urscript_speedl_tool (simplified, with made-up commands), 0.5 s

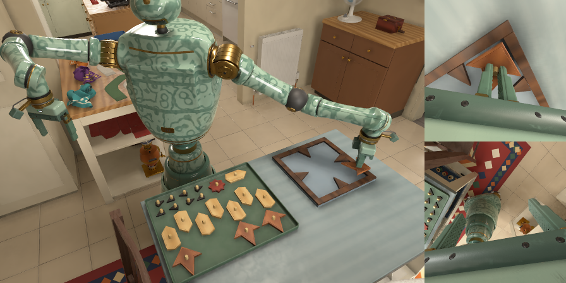R -537 549 739, 0 100 0, -97 0 26, 110. L 543 795 805, 1 100 1, -33 1 -94, 11. Base. Camera 1670, -3 63 77, 100 5 0

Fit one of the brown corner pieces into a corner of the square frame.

right: speedl(in_tool([0.000, 0.000, 0.000, 0.00, 0.00, 0.00]), a=5)
right: rq_move(0)
left: speedl(in_tool([-0.001, 0.007, 0.032, -0.02, -0.01, 0.02]), a=5)
left: rq_move(254)
set_base([0.000, 0.000, 0.000])
